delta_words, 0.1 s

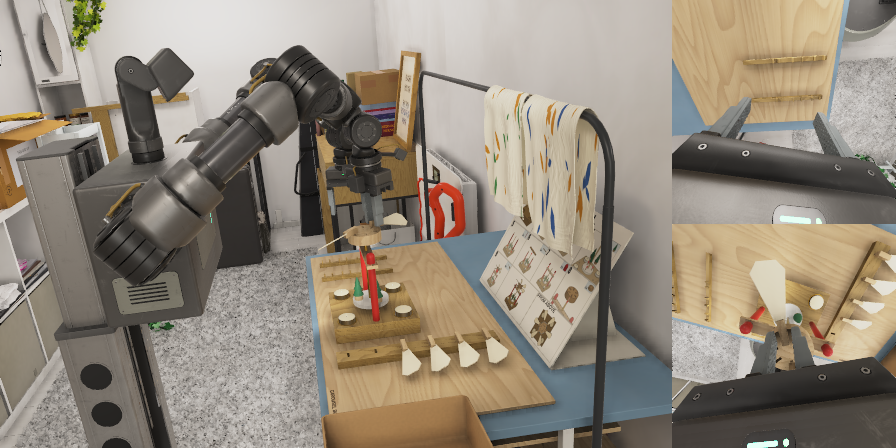R 43 415 1228, 4 100 4, 57 0 -82, 22. L -10 476 1508, 0 100 0, -98 0 20, 88. Base. Camera 1407, -3 32 95, 99 11 0

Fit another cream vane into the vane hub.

R up 28 near 3 ccw 1 L right 0 B500500500
